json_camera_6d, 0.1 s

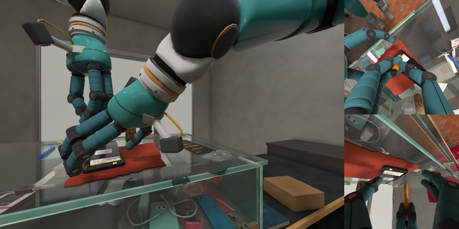R -115 66 209, -64 69 34, -47 0 -88, 85, tips 0 -51 145, 12 51 147, -12 51 147. L -163 6 224, 0 100 -1, -94 0 33, 0, tips 0 3 143, 12 -6 145, -12 -4 145. Base. Head -22 0. Camera 113, 0 -100 0
{"right": {"position": [-0.115, 0.066, 0.209], "rotation": [0.607, 0.725, -0.325, -0.473, 0.001, -0.881], "gripper": 0.085, "thumb": [0.000, -0.051, 0.145], "index": [0.012, 0.051, 0.147], "middle": [-0.012, 0.051, 0.147]}, "left": {"position": [-0.163, 0.006, 0.224], "rotation": [-0.333, -0.007, -0.943, -0.943, 0.000, 0.333], "gripper": 0.000, "thumb": [0.000, 0.003, 0.143], "index": [0.012, -0.006, 0.145], "middle": [-0.012, -0.004, 0.145]}, "base": [0.000, 0.000, 0.000], "head": [-0.391, 0.001]}

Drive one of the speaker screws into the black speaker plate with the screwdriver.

{"right": {"position": [-0.116, 0.066, 0.210], "rotation": [0.608, 0.725, -0.325, -0.473, 0.001, -0.881], "gripper": 0.085, "thumb": [0.000, -0.052, 0.146], "index": [0.012, 0.051, 0.147], "middle": [-0.012, 0.051, 0.147]}, "left": {"position": [-0.163, 0.007, 0.225], "rotation": [-0.717, -0.007, -0.697, -0.697, -0.001, 0.717], "gripper": 0.000, "thumb": [0.000, 0.000, 0.142], "index": [0.012, -0.003, 0.144], "middle": [-0.012, -0.004, 0.144]}, "base": [0.000, 0.000, 0.000], "head": [-0.391, 0.000]}
